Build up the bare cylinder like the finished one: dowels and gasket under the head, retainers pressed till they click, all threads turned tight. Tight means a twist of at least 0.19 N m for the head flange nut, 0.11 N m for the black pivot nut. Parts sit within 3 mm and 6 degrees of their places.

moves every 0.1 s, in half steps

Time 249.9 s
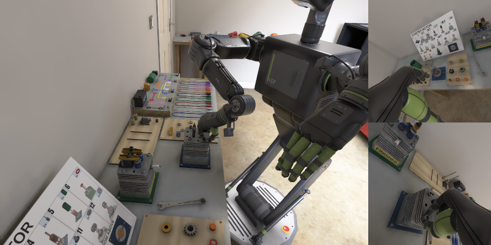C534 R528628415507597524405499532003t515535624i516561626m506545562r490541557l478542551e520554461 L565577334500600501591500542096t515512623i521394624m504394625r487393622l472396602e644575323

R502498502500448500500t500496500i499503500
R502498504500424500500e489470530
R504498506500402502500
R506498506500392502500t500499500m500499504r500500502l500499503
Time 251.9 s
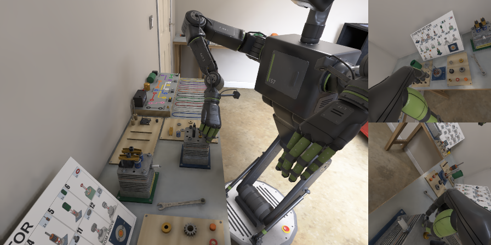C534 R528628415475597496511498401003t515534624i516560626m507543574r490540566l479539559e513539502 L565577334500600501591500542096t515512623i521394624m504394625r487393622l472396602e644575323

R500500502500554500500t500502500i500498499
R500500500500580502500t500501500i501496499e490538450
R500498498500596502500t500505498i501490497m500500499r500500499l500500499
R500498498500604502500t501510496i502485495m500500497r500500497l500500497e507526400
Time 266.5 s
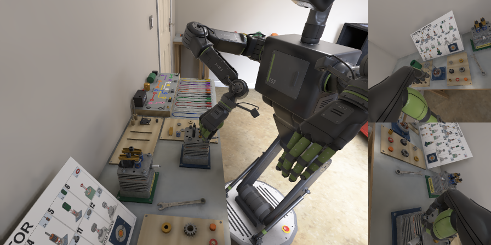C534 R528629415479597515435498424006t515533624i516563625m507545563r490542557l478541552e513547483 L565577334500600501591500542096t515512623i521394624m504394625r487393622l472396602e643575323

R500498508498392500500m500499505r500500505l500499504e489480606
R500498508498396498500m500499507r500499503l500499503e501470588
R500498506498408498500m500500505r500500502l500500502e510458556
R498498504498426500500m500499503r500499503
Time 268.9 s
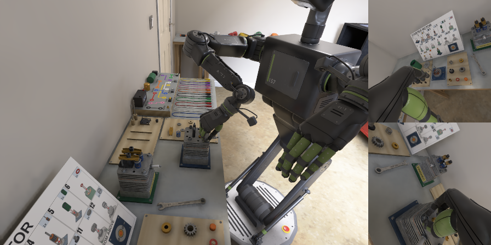C534 R527629415492597523404498473000t515536624i516559625m506544566r490540558l479540553e515554471 L565577334500600501591500542096t515512623i521394624m504394625r487393622l472396602e643575323

R496498502500602500500e528508437
R498496502500586500500e526496449
R498496502500560500500m500501498r499501499l500501499
R500498502500528500500
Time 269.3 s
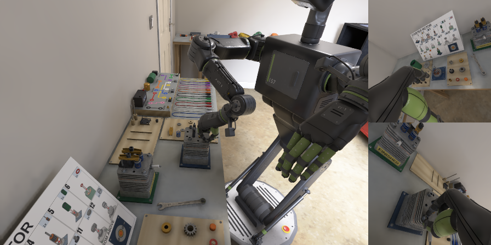C534 R527629415508597523406499535000t515536624i516559625m506544564r490541557l479541552e519555461 L565577334500600501591500542096t515512623i521394624m504394625r487393622l472396602e643575323

hold
R500496502500500500500r500502499
hold
R502498502500496500500t501507498i501493498r500501500
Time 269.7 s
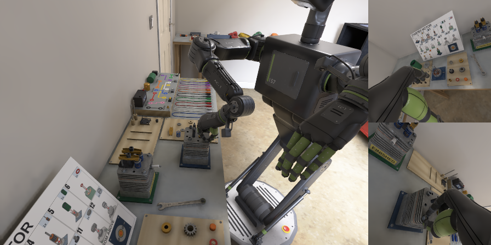C534 R527629415509597523408499538001t515536624i516559625m506545563r490543556l478542551e520556461 L565577334500600501591500542096t515512623i521394624m504394625r487393622l472396602e643575323

R502498502500492500500t500501500i500499500r500499500
R502498504500478500500t500498500i500502500
R502498504500456500500t500496500i500503500r500499500
R504498504500432502500e493472520
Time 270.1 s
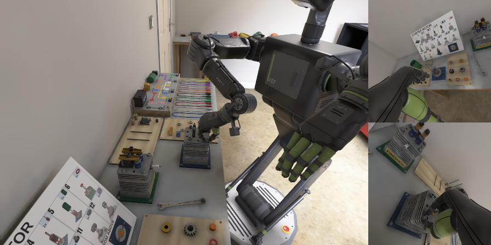C534 R527629415502597525401499514005t515533624i516562626m506545563r490542556l478542551e519554462 L565577334500600501591500542096t515512623i521394624m504394625r487393622l472396602e643575323

R504498504500410502500
R504498506500396500500t500498500m500499503r500499502l500499502e482460555
R504498506500392498500m500499504r500499504l500499503
R504498508500392498500m500497506l500499503e469496597
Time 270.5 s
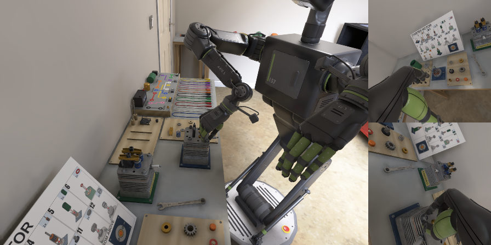C534 R528628415484597520420499440007t514531624i516563626m506544566r490541559l478541553e515546474 L565577334500600501591500542096t515512623i521394624m504394625r487393622l472396602e644575323

R504498508498390500500m500500507r500499506l501499505e472502611
R502500508498392500500m500501505l501499504e483488609
R502498508500392500500m500501503r500500504l501499504e495476598
R500498506500400500500m500500502r500500502l500500502e504466576
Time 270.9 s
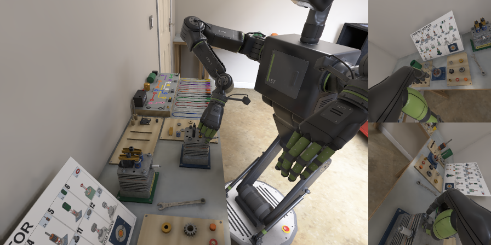C534 R528629416473596502489499401008t514531624i515564626m506544571r490540564l479539558e511544496 L565577335500600501591500542096t515512623i521394624m504394625r487393622l472396602e644575323

R498498504498414498500m500500502r500500502
R498496504498436498500m500500502r500500501l500500501
R496496502498468498500m500500502
hold
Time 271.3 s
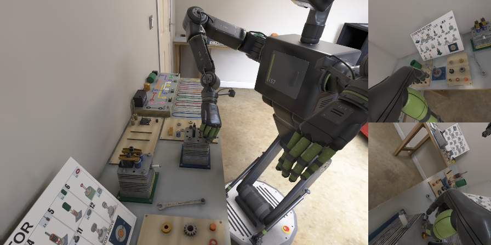C534 R527628416475596491527498404007t514531624i516563626m506543574r490540566l479539559e514536501 L565577334500600501591500542096t515512623i521394624m504394625r487393622l472396602e644575323

R500498502500500500500
hold
R500498502500502500500t500504501i500495500
R500500502500506498500
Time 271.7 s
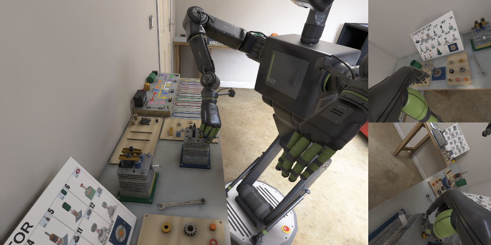C534 R527628416475596491526498404005t514532625i515562626m506543574r490540566l479539559e514535501 L565577334500600501591500542096t515512623i521394624m504394625r487393622l472396602e644575323

R502500502500506500500t501502500i500497500
R502498502500504500500t500502499i500497499
R502498502500512500500
R502498502500536500500i500497499e488532502
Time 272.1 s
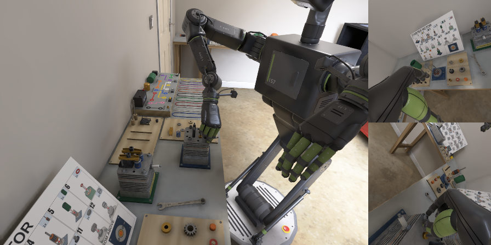C534 R528628415475597494517498402003t514534624i515560626m506543574r490540566l479539559e513538502 L565577334500600501591500542096t515512623i521394624m504394625r487393622l472396602e644575323

R502500502500562500500t501503500i501495499
R500500500500586500500t502508498i502490497m500500498r500501498l500500498e489546456
R500498498500602500500t502513496i503484495m500500497r500500497l501500497
R498498498500608502500t501511496i502485495m500500497e505528400
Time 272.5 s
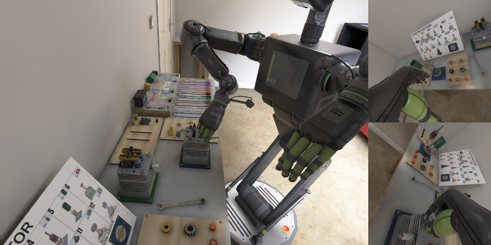C534 R528628415478597510452498412000t515536624i516559626m507543572r490540564l479539557e511547493 L565577334500600501591500542096t515512623i521394624m504394625r487393622l472396602e644575323

R498498498500612502500t501510497i501487496m500500497r500500497l501501497
R498498500500612502500t501509497i501489496m500500497r500500497e521526397
R496498500500612502500t502509497i502490497m500500497l500500498
R496498502502612500500t501507498i501492497m500500497r500500497l500500498e526532423
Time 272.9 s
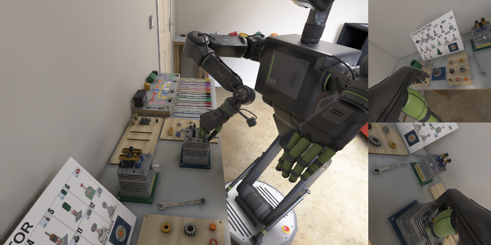C534 R527629415493597523403498476001t515535624i516558626m507544569r490540561l479540555e515554472 L565577334500600501591500542096t515512623i521394624m504394625r487393622l472396602e643575323

R498498502502608500500m500500497l500500498e528514433
R498498502500592500500t501508498m500500497r500501497l500501498e526498447
R498496504500570502500t502509497i502489496m500500497l500501498
R500496504500536500500t502512496i503486495m500500497
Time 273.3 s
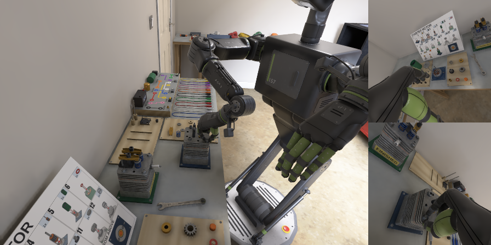C534 R527629415508597523407499537001t515536624i516559625m507544565r490541557l479541552e519556461 L565577334500600501591500542096t515512623i521394624m504394625r487393622l472396602e644575323

R502496502500510500500t502513496i503485495m500501498r499501499l500501499
Ri502485495m500501498l500501499
R500498502
R500498502500498500500t501508498i501490497e502492498
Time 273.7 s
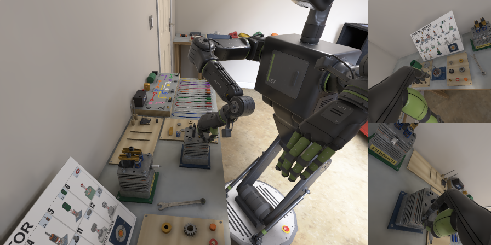C534 R527629415508597523408499538001t515536624i516559626m507545563r490542557l478542551e520556461 L565577334500600501591500542096t515512623i521394624m504394625r487393622l472396602e644575323

R502498502500492500500t500502499i501498499m500500501e504486496
R502496502500482500500t500499500i501502500l500499500e504480498
R502498504500462500500t500496500i500504500
R504498504500438500500
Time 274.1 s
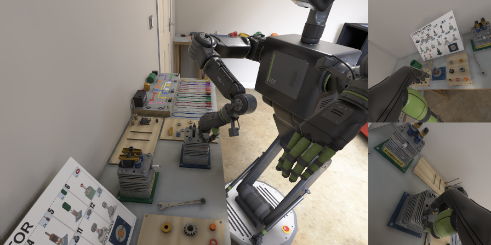C534 R528629415503597525402499517005t515533624i517562626m507545564r490542557l478541551e520553461 L565577334500600501591500542096t515512623i521394624m504394625r487393622l472396602e644575323

R504498504500414500500e487468534
R504498506500396500500m500499504r500500502l501500501
R504498508500390500500t500499500i499500500m500499505l501498503
R504498508498390500500t500499500m500498505r500499506l501499505e465506599
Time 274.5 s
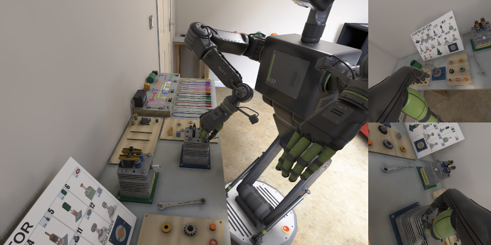C534 R528628415484597520418498443007t515532624i516564626m507544568r490541559l478540553e516546473 L565577334500600501591500542096t515512623i521394624m504394625r487393622l472396602e644575323

R504498506498392500500m500498504r500500504
R502500508500392500500t500499500m500499504r500500503l500500502
R500498508500392500500m500500502r500500502l500500502e493478602
R500498508498396498500m500500502r500500502e505464582
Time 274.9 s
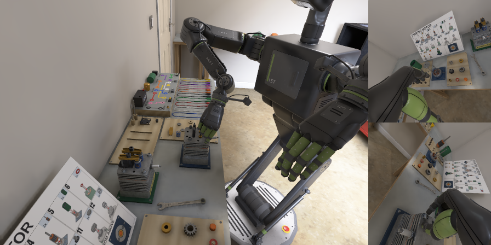C534 R528629416474596503485499401007t515531624i515564626m507542572r490541563l478540557e511545496 L565577335500600501591500542096t515512623i521394624m504394625r487393622l472396602e644575323

R500498506498410498500m499501502r500500502e512452548
R498498504498430498500r500500502l501500502
R496496502498462500500
Rm500501501
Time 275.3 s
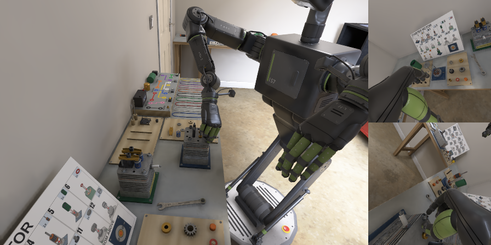C534 R528628416475596491528498404008t515531624i516564626m506543573r490541565l479540559e514536501 L565577334500600501591500542096t515512623i521394624m504394625r487393622l472396602e644575323

Rr500499501
hold
Rt500504500i500495499
R500500502500500498500
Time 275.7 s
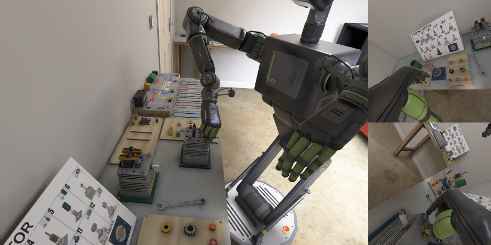C534 R527628416475596491527498404006t515532624i515562626m506544574r490540566l479540559e514536501 L565577334500600501591500542096t515512623i521394624m504394625r487393622l472396602e644575323

Rt500504500
R500498502t500501499
R502498502500506500500t500505498i501493498m500500498r500500498l500500499
R502500502502530500500t501510497i502488496m500500497r500500497l500500497
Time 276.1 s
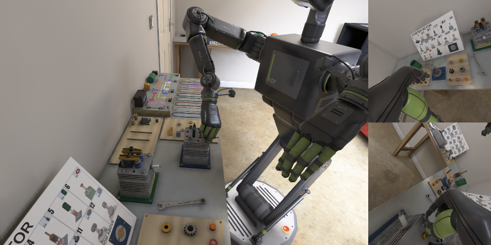C534 R527628415476597492523498403002t515535623i516559625m506544573r490540565l479540559e514536501 L565577334500600501591500542096t515512623i521394624m504394625r487393622l472396602e644575323

R502500502502556500500t501511496i502487495m500500497
R502498502500576500500t502511497i502487496m500500497r500500497e485554478
R500498500500588500500m500500497r500500497l501501498
R500498498500594502500m500500497l501501498e499530418
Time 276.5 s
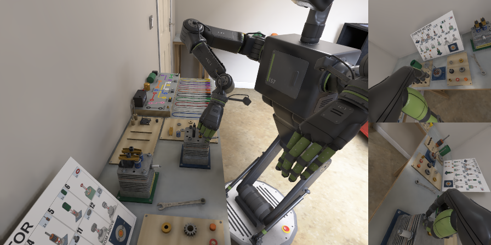C534 R528628415477597507465499406000t515536623i516559625m506544569r490540561l479540555e511546497 L565577334500600501591500542096t515512623i521394624m504394625r487393622l472396602e644575323

R500498498500596502500i502487495m500500497r500500497l501501498
R500498500500596502500m500500497l500500498e513520406
R498498500500594502500t502511496m500500497r500501497l500500498
R498498500502592502500e519526421
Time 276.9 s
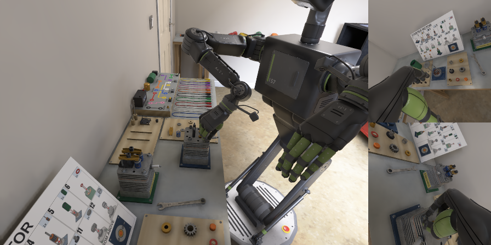C534 R527628415487597521412498452001t515536624i516558625m506544566r490540559l479541553e513552478 L565577334500600501591500542096t515512623i521394624m504394625r487393622l472396602e644575323

R498500502502592500500i502488496m500500497r500501498l500501498
R498500502500594500500e524520437
R498498502500590500500e528496441
R498498502500576500500m500501499r500501499e526486451
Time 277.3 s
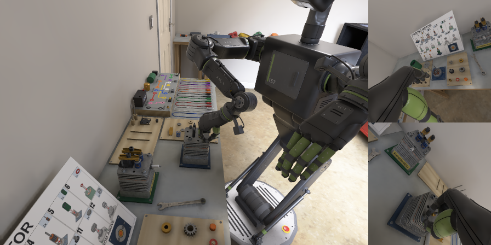C534 R527629415504597525402499518000t515536623i516559625m506544563r490541557l478541551e518555464 L565577334500600501591500542096t515512623i521394624m504394625r487393622l472396602e643576323

R498498502500560500500
R500498502500534500500
Rr499501499
hold
hold
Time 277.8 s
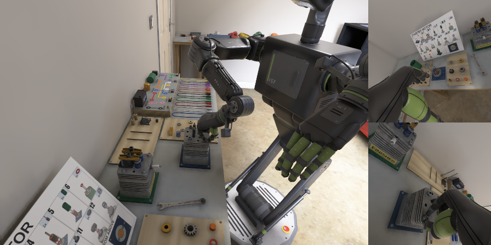C534 R527629415509597523408499539001t515536623i516559625m507545563r490542556l478542551e520555461 L565577335500600501591500542096t515512623i521394624m504394625r487393622l472396602e644575323

R502498502500494500500t502507498i501491497
R502498502500484500500t500502499i500497499
R502498502500464500500t500499500i500501500e498480508
R504498504500442500500t500497500i500502500
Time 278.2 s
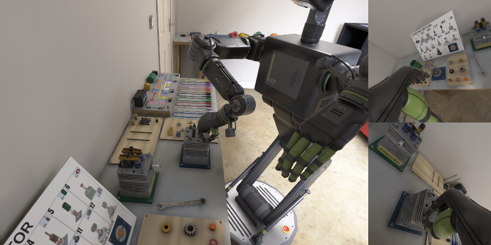C534 R527629415506597525403499525002t515535623i516560625m507545563r489542556l478542551e520553462 L565577334500600501591500542096t515512623i521394624m504394625r487393622l472396602e644575323

R504498504498418502500
R504498506498400502500e484464549
R504498506500394500500
R504498506500392500500
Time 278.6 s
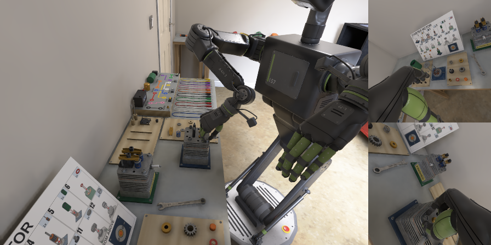C534 R528629415487597522410498456006t515533623i516562625m507545563r489542556l478542551e516546472 L565577334500600501591500542096t515512623i521394624m504394625r487393622l472396602e643576323

R504498508500390500500t500501500
R502498508500390498500t500499501i500501500m500500502r500499502l500499501
R500498508498392498500m500501503l500500503e489480604
R500498508498396500500e501470584
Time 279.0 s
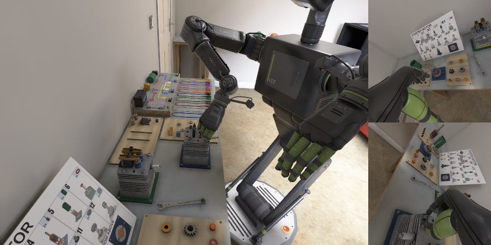C534 R528629415475597506471499404007t515532624i516563625m507545564r490541557l478541552e512542493 L565577335500600501591500542096t515512623i521394624m504394625r487393622l472396602e644575323

R500498506498408500500m500500502r500500502l500500502e510460552
R498498504498426498500
R496496502498454498500m500499501r500500502
Rm500499501
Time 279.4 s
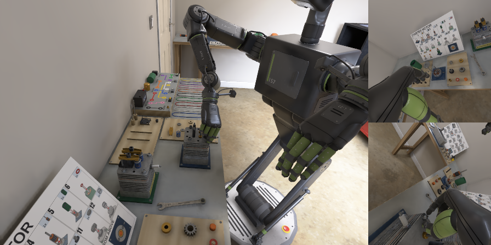C534 R528628416475597491527498404007t515532624i516563625m507545566r490541559l478541554e515533499 L565577334500600501591500542096t515512623i521394624m504394625r487393622l472396602e644575323

Rt500499500m500500502r500499503l501500502
Rr500499505
R500500504500502500500t500504500i500495500m500499507r500499505l501498505
R500500502500510500500t501503499i500497499
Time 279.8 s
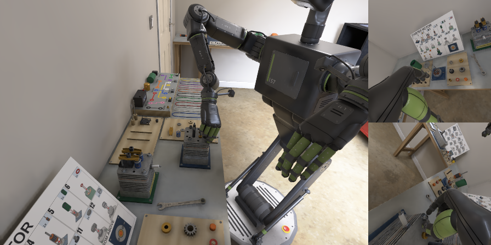C534 R527629416476597491527498404007t515532624i516562626m507544569r490540564l478540557e515533499 L565577334500600501591500542096t515512623i521394624m504394625r487393622l472396602e644575323

R502498502500516500500t500503500i500497500r500500502
R502498502500512500500t500502500i500496499
R502498502500508500500t501507498i502491497m500500498r500501498l501500498
R500498502500526500500t501512496i502486495m500500497r500500497
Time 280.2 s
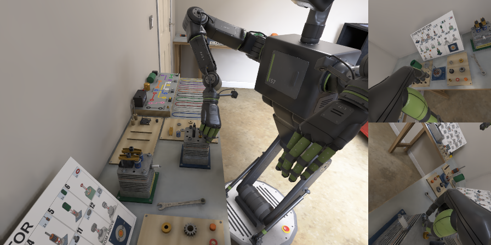C534 R528629415475597493518498402002t515535624i516560625m507543574r490540566l479539559e514536500 L565577334500600501591500542096t515512623i521394624m504394625r487393622l472396602e644575323

R500500502500552500500m500500497l501500497
R502500500500580500500t502512496m500500497r500500497l501500497e489542460
R502498500500598500500i502487496m500500497r500500497
R500498498500608502500m500500497l501500498e505526400
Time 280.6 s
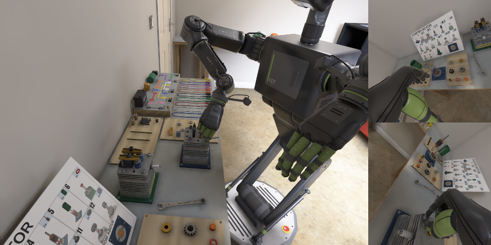C534 R528629415476597507464498407000t515536623i516559625m507544570r490540562l479539556e512544493 L565577334500600501591500542096t515512623i521394624m504394625r487393622l472396602e644575323

R498498498502610502500m500500497r500500497l500500498
R498498498502608502500e521526397
R498498500500610502500m500500497r500501497l500500498
R496498500500608502500e524534425
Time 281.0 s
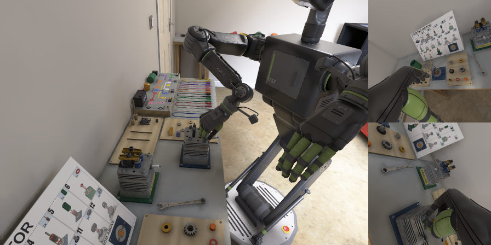C534 R527628415489597522407498462000t515536624i516559625m507544567r490540559l479539553e515550472 L565577334500600501591500542096t515512623i521394624m504394625r487393622l472396602e644575323

R496500502500608500500m500500497r500501498l500501498
R498498502502594500500e524514447
R498498502502574500500
R500498502500544500500m500501499r500501499l500501499
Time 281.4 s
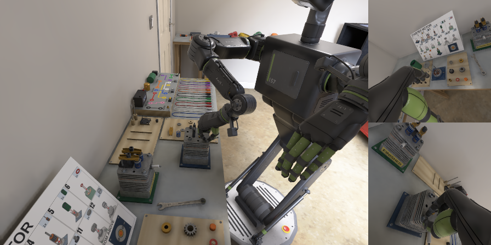C534 R527628415507597524405499531000t514537623i516558625m507544564r490541557l478540552e520555461 L565577334500600501591500542096t515512623i521394624m504394625r487393622l472396602e644575323

Rt503509498i502490497
Rt501499501i501495499m500500501r500501500l500501501
Rt501500500i500497499m499500502r500501502
Rr500500501l501500501
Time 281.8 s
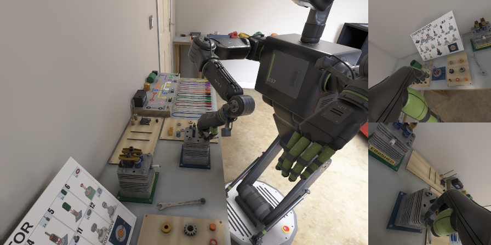C534 R527628415508597524408499539000t515542622i516554624m506544565r490542558l478541552e520556461 L565577334500600501591500542096t515512623i521394624m504394625r487393622l472396602e644575323

R502506502500494500500t500498500i500499499m500500502r500499502l501500501
R502506502498486500500t500493502i499505501m500499505r500499505l500499502e504488496
R504504502498464498500t500489502i499509501m500497506r500499504l500498506e502470504
R504504502500442498500t500488503i499509502m500500507l500499504
